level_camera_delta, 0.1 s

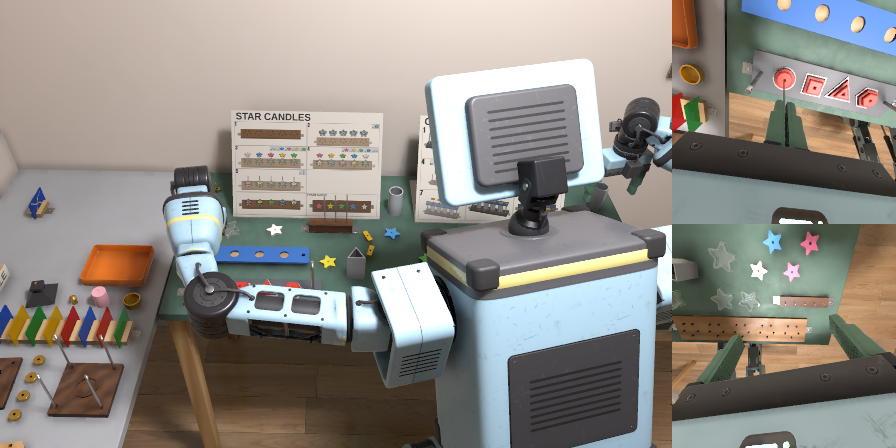R 668 911 1090, 0 100 -1, 97 0 24, 110. L -291 1008 978, -1 100 1, 100 1 -1, 2. Base. Camera 1164, 1 68 73, 100 -1 0

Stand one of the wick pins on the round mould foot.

R500500500 L500503501499500499498 B500500500
